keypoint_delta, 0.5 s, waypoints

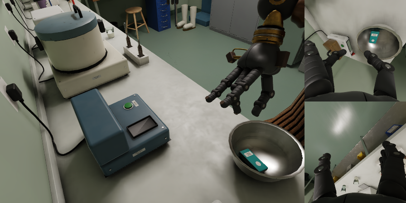R 94 267 1132, 0 100 0, -24 0 -97, 126, tips 0 -75 145, 23 74 147, 0 74 147, -23 74 147. L 190 327 317, -28 81 -52, 86 45 25, 45, tips 0 32 145, 23 -99 133, 0 -30 147, -23 -99 133. Camera 501, -7 66 74, 99 11 0

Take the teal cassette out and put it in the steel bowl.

done
